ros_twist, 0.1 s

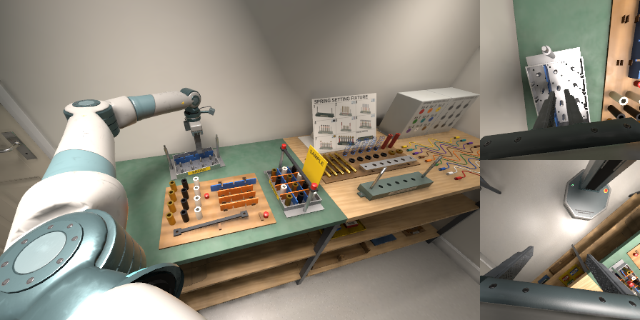R 443 -274 330, 0 0 -100, 0 100 0, 128. L 571 647 90, 0 0 -100, -53 -85 0, 22. Base. Head 37 39. Camera 123 53 603, 62 47 -63, 60 -80 0

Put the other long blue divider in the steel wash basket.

right_twist: {linear: {x: 0.004, y: -0.003, z: -0.002}, angular: {x: 0.00, y: 0.00, z: 0.00}}
right_gripper: {position: 0.128}
left_twist: {linear: {x: -0.018, y: -0.233, z: -0.013}, angular: {x: 0.01, y: 0.00, z: -0.16}}
left_gripper: {position: 0.022}
cmd_vel: {linear: {x: 0.000, y: 0.000}, angular: {z: 0.00}}
head: {pan: 0.00, tilt: 0.00}
